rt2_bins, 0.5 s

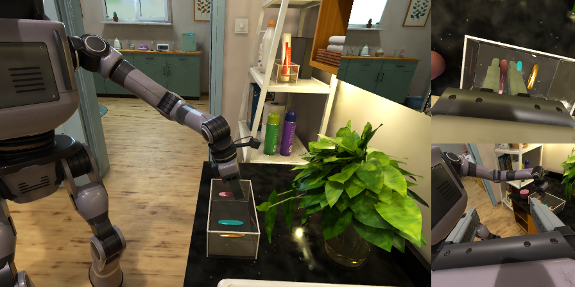R 439 -92 421, -30 93 -21, 95 29 -5, 94. L 548 428 86, 23 26 -94, 73 -69 -1, 17. Camera 917 -22 508, -66 63 -42, 68 73 2

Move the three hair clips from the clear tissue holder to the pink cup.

0 128 128 142 128 128 128 0 128 129 142 128 128 128 237
